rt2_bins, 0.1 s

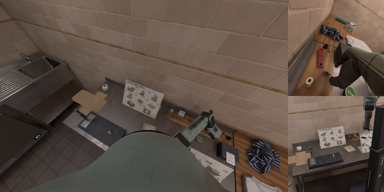R 420 -557 75, 13 -10 -99, -64 -76 -1, 23, tips 20 26 148, 20 86 150, 8 52 90, -13 49 80. Base. Head 6 53. Camera 104 6 963, 60 6 -80, 10 -100 0

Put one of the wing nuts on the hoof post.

0 128 128 128 128 128 128 204 128 128 128 128 128 128 128 128 128 128 128 128 128 128 128 128 128
